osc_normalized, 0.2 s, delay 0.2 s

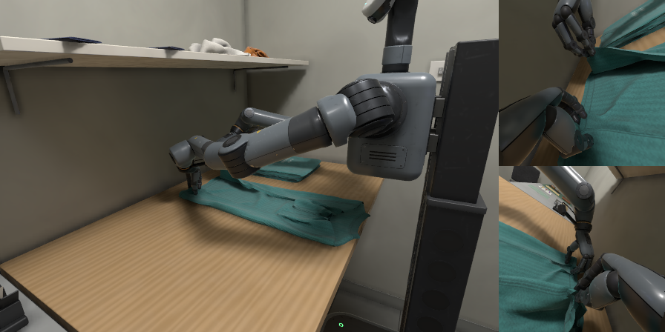R 684 -98 901, 8 17 -98, 44 88 19, 0, tips 14 40 124, 24 51 125, 6 52 125, -13 48 121. L 724 45 824, 4 -8 -100, -54 84 -9, 30, tips 17 -23 123, 26 -70 124, 6 -70 124, -15 -70 121. Base. Camera -6 833 1251, 49 -82 -31, -86 -51 -3

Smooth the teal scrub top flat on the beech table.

[0.000, 0.000, 0.000, 0.000, 0.000, 0.000, 1.00, 0.000, 0.000, 0.000, 0.000, 0.000, 0.000, 0.000, 0.000, 0.000, 0.000, 0.000, 0.000, 0.027, -0.044, -0.003, -0.012, -0.018, 0.002, 0.32, 0.000, 0.000, 0.000, 0.000, 0.000, 0.000, 0.000, 0.000, 0.000, 0.000, 0.000, 0.000, 0.000, 0.000, 0.000]
